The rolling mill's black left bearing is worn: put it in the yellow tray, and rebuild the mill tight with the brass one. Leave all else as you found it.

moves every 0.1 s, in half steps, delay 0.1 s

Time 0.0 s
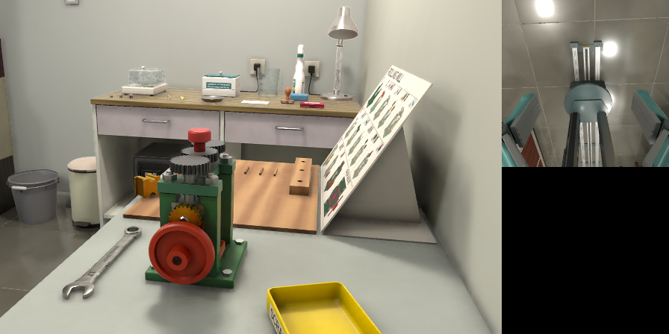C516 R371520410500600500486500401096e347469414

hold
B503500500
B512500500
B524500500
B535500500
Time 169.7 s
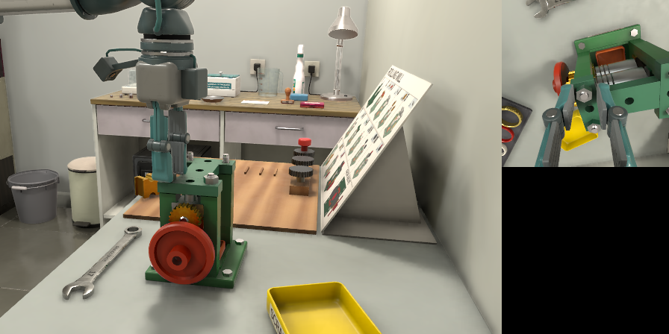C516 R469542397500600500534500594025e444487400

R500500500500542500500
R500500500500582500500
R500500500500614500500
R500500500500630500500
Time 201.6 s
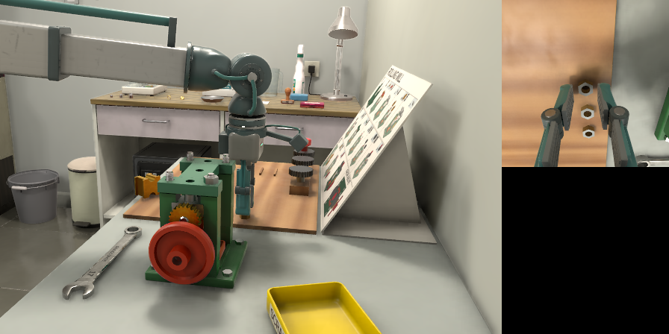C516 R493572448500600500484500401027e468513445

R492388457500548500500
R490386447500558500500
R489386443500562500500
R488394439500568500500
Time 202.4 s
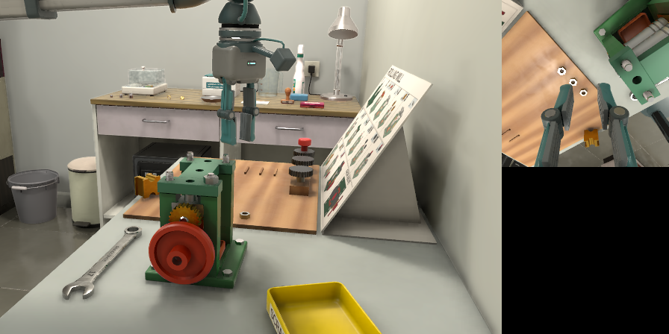C516 R489537430500600500424500435027e464482429

R478496386498624500500
R479498390498624500500
R480500396500618500500
R483500410500602500500
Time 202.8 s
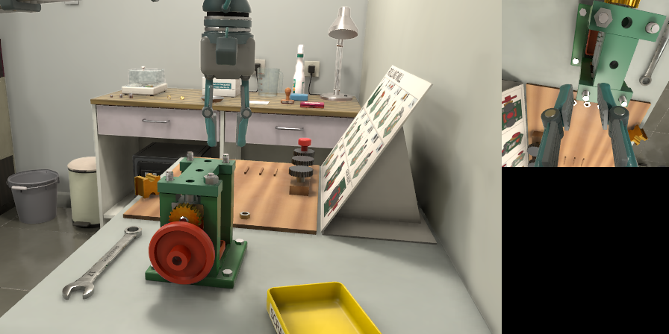C516 R486535411500600500400500502027e461480412

R485500423500584500500
R489500445500562500500
R493500465498542500500
R496500480498522500500
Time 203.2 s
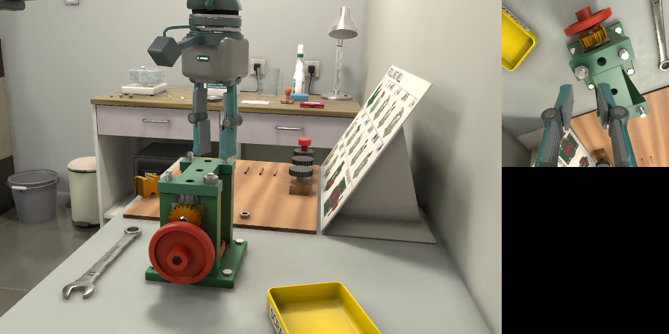C516 R483535397500600500415500553027e458480400

hold
R500500498500502500500
hold
hold
R500510500
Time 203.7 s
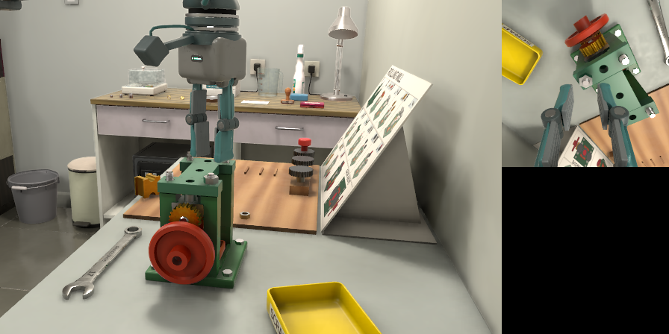C516 R482535394500600500421500562027e458480398

R500520500
R500530500
R500534500
R498532500
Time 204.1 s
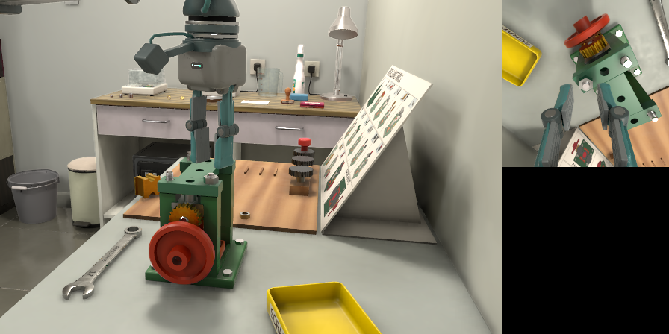C516 R482537394500600500421500562027e458483398

R500526500
R500516500
hold
hold
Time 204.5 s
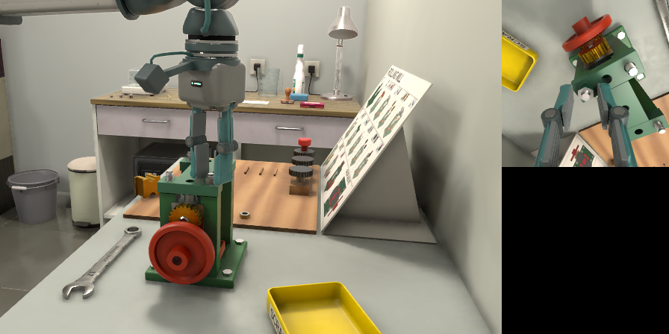C516 R482542394500600500421500561027e457487398

R500500500500500500473
hold
hold
hold
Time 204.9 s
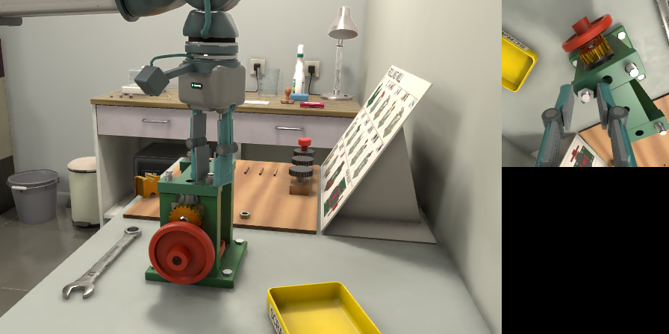C516 R482542394500600500421500561023e457487398

R500500500
hold
hold
hold
R500500500500492500500
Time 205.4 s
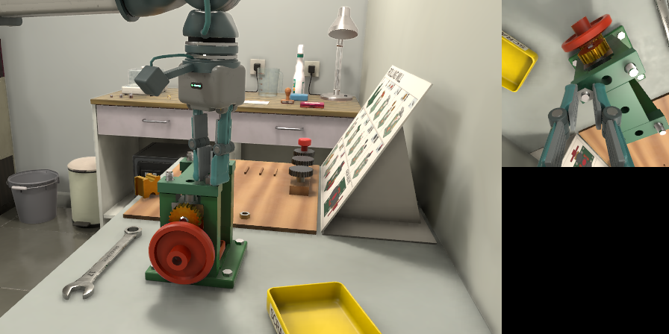C516 R482542394500600500421500561016e457487398

R500500500500480500500
R500500500500468500500
R500500500500462500500
R500500500500456500500
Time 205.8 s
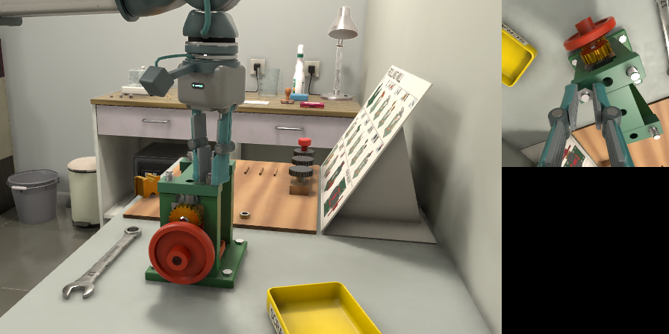C516 R482542394500600500415500552016e457487398

R500500500500454500500
R500500500500466500500
R500500500500482500500
hold
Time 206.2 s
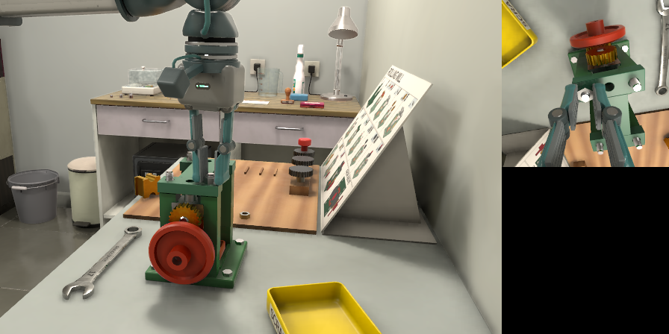C516 R482542394500600500405500531016e457487398

hold
hold
R500500500500460500500
R500500500500418500500
R500500500500384500500
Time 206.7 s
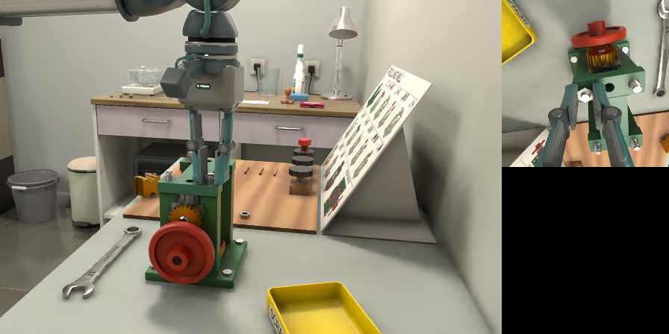C516 R482542394500600500403500525016e457487398

R500500500500372500500
R502500500500368500500
R502500500500366500500
R502500500500366500500
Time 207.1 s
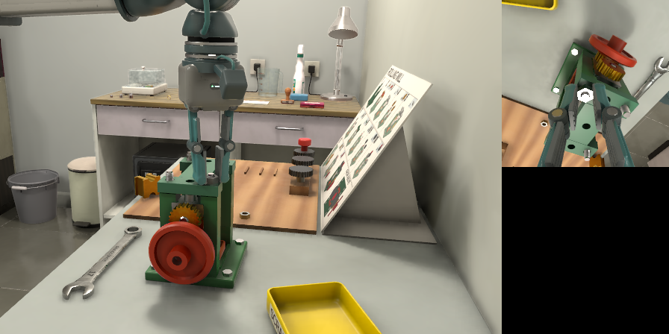C516 R482542394500600500411500454016e457487398

R502500500500366500500
R502500500500366500500
R502500500500364500500
R502500500500364500500
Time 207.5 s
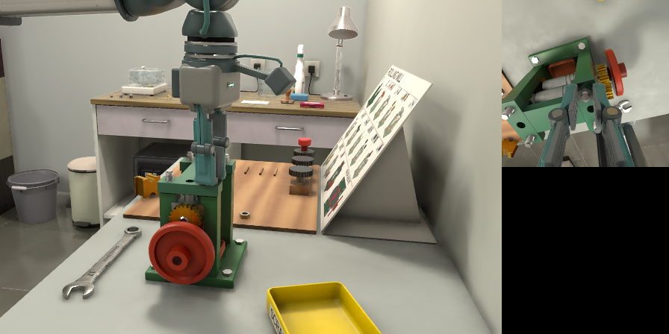C516 R482542394500600500471500404016e457487398

R502500502500364500500
R502500502500366500500
R502500502500366500500
R502500502500366500500
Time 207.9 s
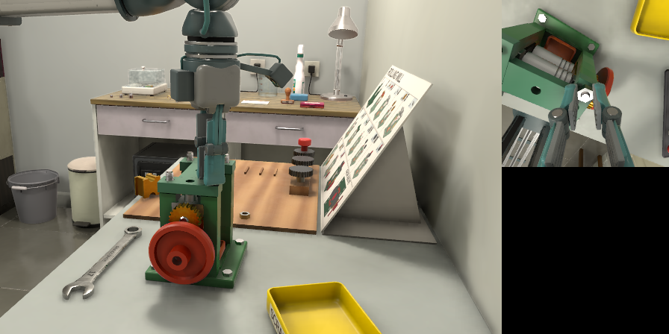C516 R482542394500600500549500413016e457487398

R502500502500364500500
R502500502500364500500
R502500502500364500500
R500500502500366500500
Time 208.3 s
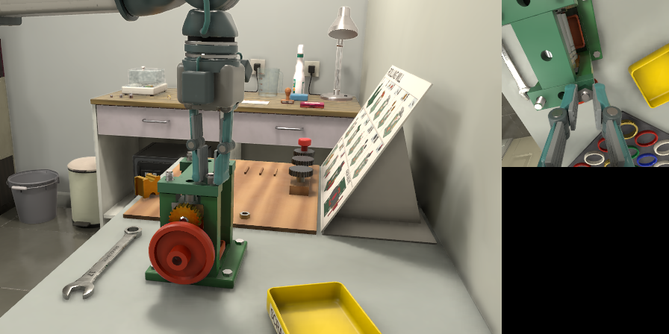C516 R482542394500600500597500475016e457487398

R500500502500366500500
R500500502500364500500
R500500502500366500500
R500500502500380500500
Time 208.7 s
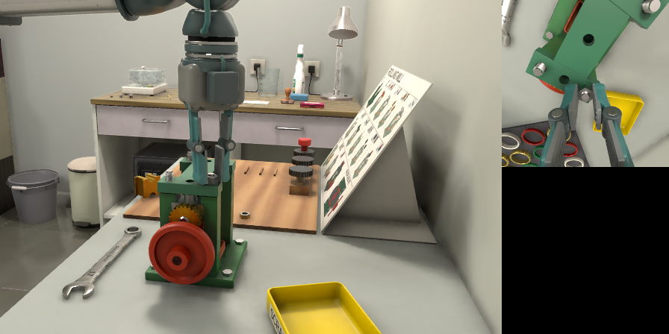C516 R482542394500600500585500553016e457487398

R500500502500402500510
R500500502500436500509
hold
hold
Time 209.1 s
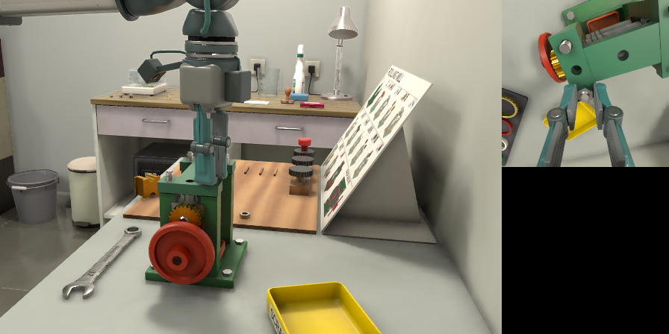C516 R482542394500600500538500592022e457487398

R500500498500506500500
R500500498500542500500
R500500500500582500500
R500500500500616500500
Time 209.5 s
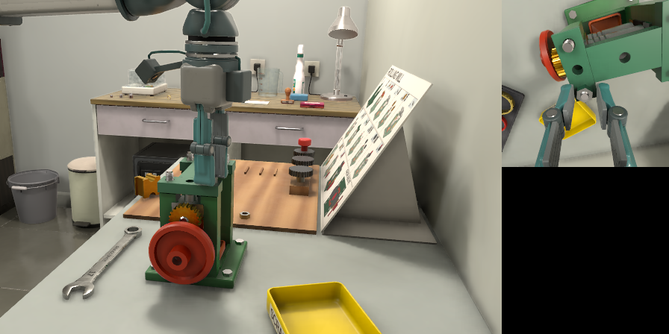C516 R482542394500600500541500591025e457487398

R500500500500630500500
R500500500500636500500
R500500500500638500500
R500500500500640500500
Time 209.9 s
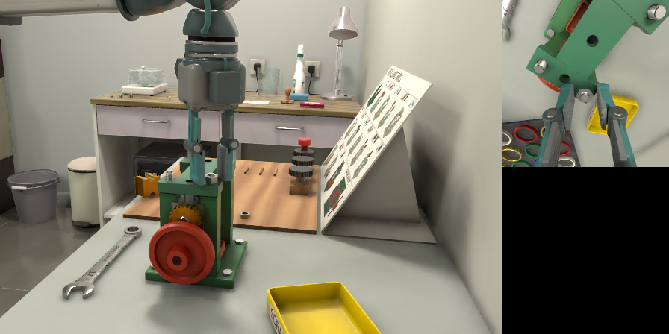C516 R482542394500600500591500541025e457487398

R500500500500640500500
R500500500500640500500
R500500500500640500500
R500500500500640500500
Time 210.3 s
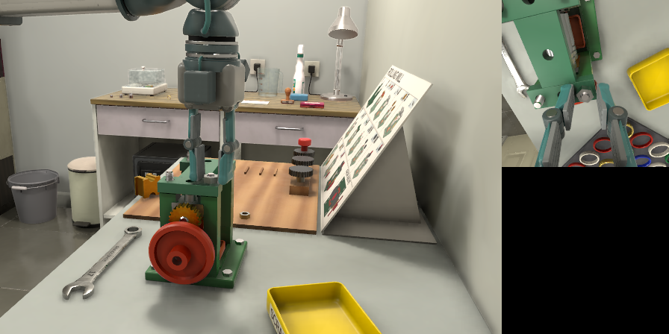C516 R482542394500600500592500460025e457487398

R500500500500640500500
R500500500500640500500
R500502500500640500500
R500502500500638500500
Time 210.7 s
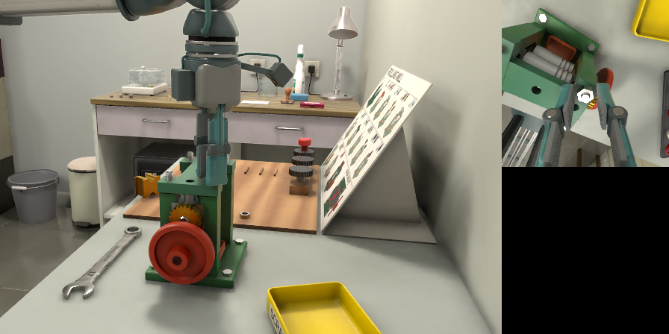C516 R482542394500600500532500405025e458487398

R500500500500638500500
R500500500500640500500
R500500500500640500500
R500500500500640500500
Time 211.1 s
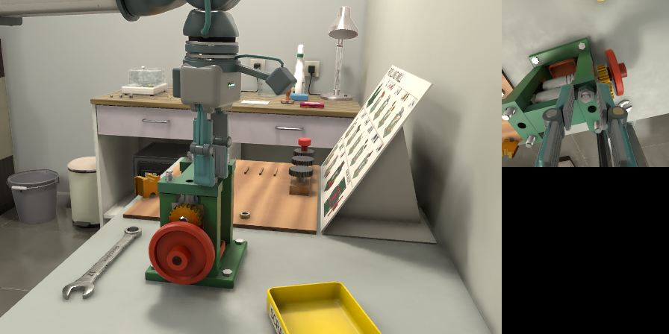C516 R482542394500600500451500413025e458487398

R500500500500640500500
R500500500500640500500
R500500500500638500500
R500500500500638500500
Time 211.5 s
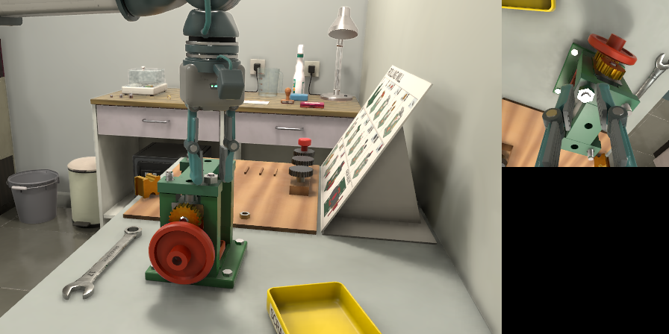C516 R482542394500600500403500478025e458487398

R500500500500636500500
R500500500500624500500
R500500500500604500500
R500500500500566500500
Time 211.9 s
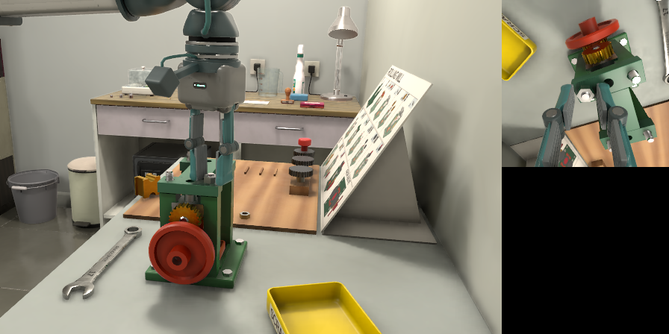C516 R482542394500600500416500555025e458487398

hold
R500500500500510500500
R500500500500502500475
hold
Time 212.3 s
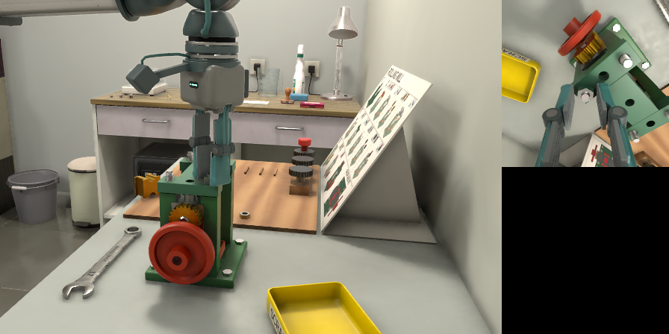C516 R482542394500600500436500576025e458487398

hold
hold
hold
hold
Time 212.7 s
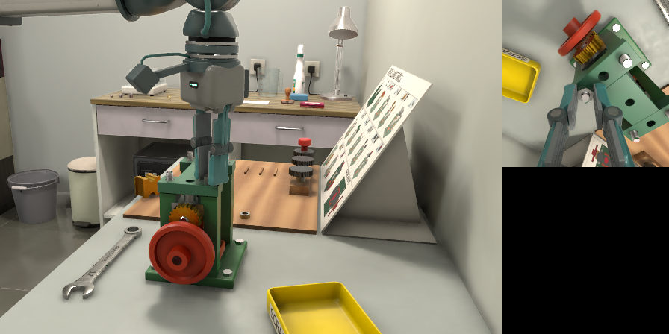C516 R482542394500600500436500577016e458487398

hold
hold
R500500500500458500500
R500500500500416500500
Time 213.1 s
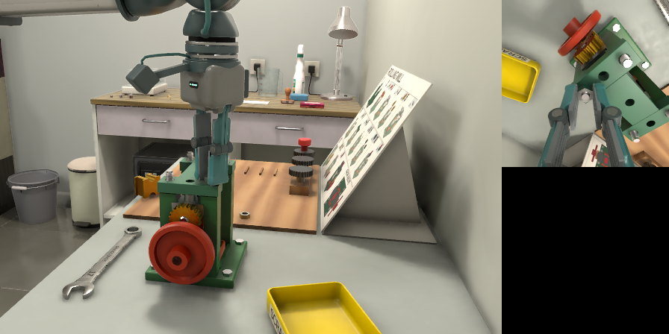C516 R482542394500600500435500576016e458487398

R500500500500382500500
R500500500500368500500
R500500500500364500500
R500500500500362500500
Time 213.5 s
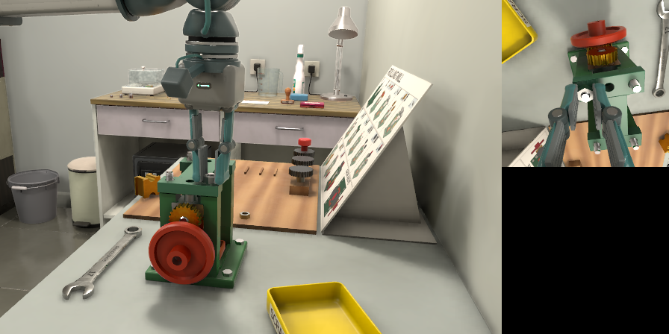C516 R482542394500600500402500518016e458487398

R500500500500360500500
R502500500500360500500
R502500500500360500500
R502500500500360500500
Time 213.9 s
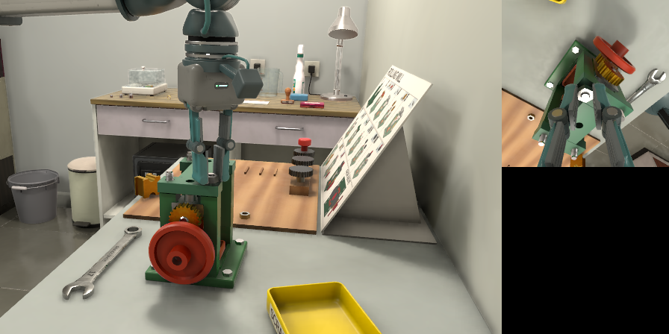C516 R482542394500600500421500439016e457487398

R502500500500360500500
R502500500500360500500
R502500500500360500500
R502500500500360500500
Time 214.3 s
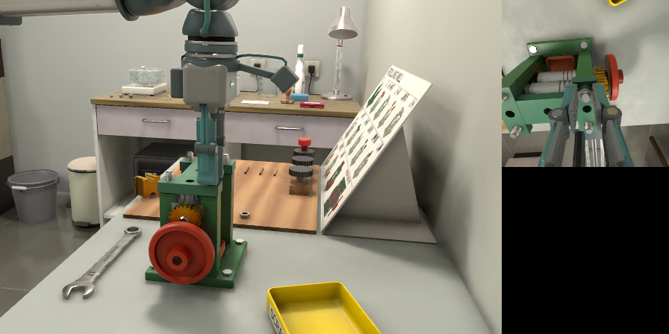C516 R482542394500600500492500400016e457487398

R502500502500362500500
R502500502500362500500
R502500502500360500500
R502500502500360500500
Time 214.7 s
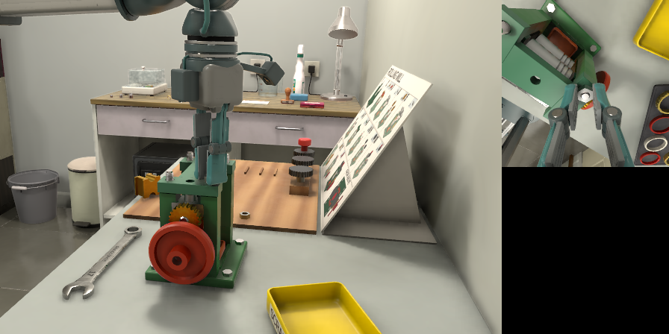C516 R482542394500600500568500427016e457487398

R502500502500360500500
R502500502500360500500
R502500502500360500500
R500500502500360502500
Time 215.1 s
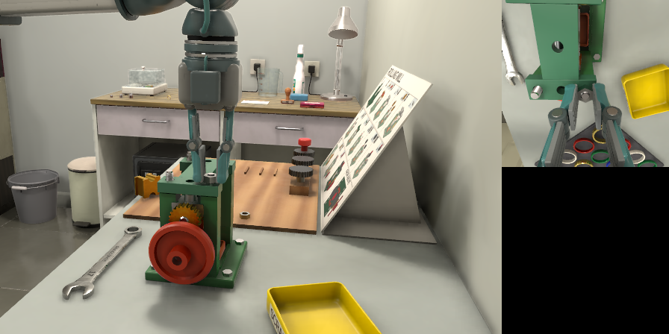C516 R482542394500600499600500501016e457487398

R500500502500360502500
R500500502500364500500
R500500502500378500500
R500500502500398500510
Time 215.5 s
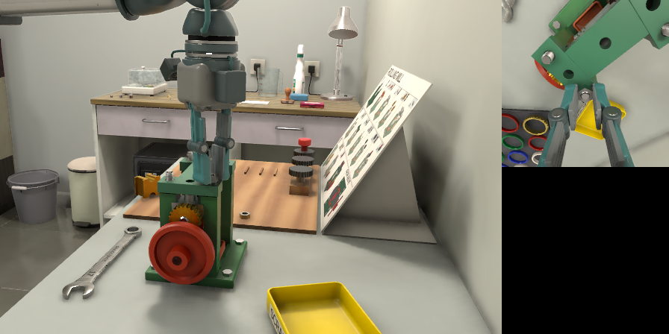C516 R482542394500600499567500574016e457487398

R500500502500434502509
R500500502500466500500
hold
R500500498500504500500
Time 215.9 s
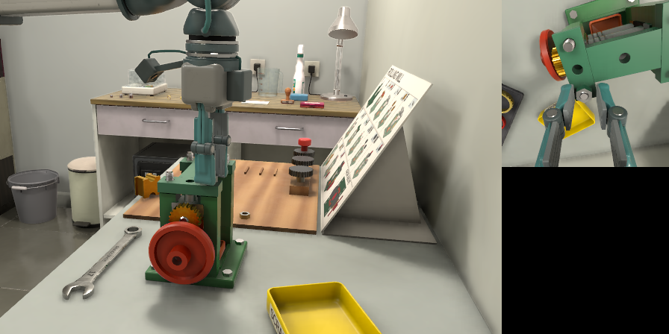C516 R482542395500600499534500594025e458487398

R500500498500542500500
R500500500500584500500
R500500500500616500500
R500500500500630500500
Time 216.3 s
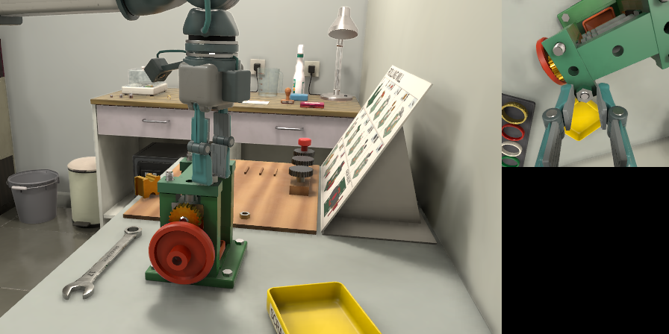C516 R482542394500600499560500580025e457487398

R500500500500636500500
R500500500500640500500
R500500500500640500500
R500500500500640500500
